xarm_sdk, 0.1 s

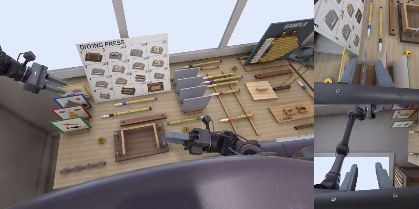R 276 -80 1009, 27 95 14, 8 13 -99, 35. L 590 300 970, -3 -64 -77, -100 0 3, 35. Base. Head -12 59. Camera 122 -13 1493, 50 -10 -86, -20 -98 0
right.set_servo_cartesian([276.0, -79.5, 1009.5, -81.7, -2.2, -16.1])
right.set_gripper_position(268)
left.set_servo_cartesian([590.3, 299.7, 969.5, 177.6, -39.8, -88.6])
left.set_gripper_position(272)
base.move(0.0, 0.0, 0.0)
head.move(-11.6, 59.0)

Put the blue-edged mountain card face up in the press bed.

right.set_servo_cartesian([275.9, -80.2, 991.0, -81.7, -2.2, -16.1])
left.set_servo_cartesian([590.8, 299.4, 951.6, 177.6, -39.9, -88.5])
head.move(-11.4, 58.8)
